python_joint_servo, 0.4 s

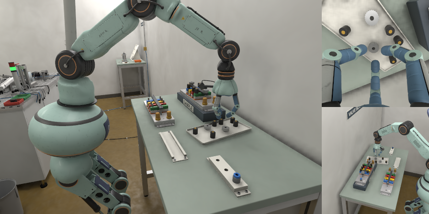R joints 25 43 75 5 55 -54, 534 -251 78, 0 1 -100, 89 45 1, 29, tips 0 -26 145, 18 10 144, -18 10 144. Torso joints 267. Base. Camera 125 -886 390, 22 91 -35, 97 -25 -4
arm.servo_j([0.433, 0.750, 1.313, 0.090, 0.952, -0.949])
arm.gripper.move(0.029)
arm.move_thumb(0.000, -0.026, 0.145)
arm.move_index(0.018, 0.010, 0.144)
arm.move_middle(-0.018, 0.010, 0.144)
torso.move(0.267)
base.move(0.000, 0.000, 0.000)

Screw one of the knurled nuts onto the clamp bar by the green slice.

arm.servo_j([0.442, 0.841, 1.232, 0.079, 0.940, -0.999])
arm.gripper.move(0.040)
arm.move_thumb(0.000, -0.028, 0.146)
arm.move_index(0.024, 0.014, 0.146)
arm.move_middle(-0.024, 0.014, 0.146)
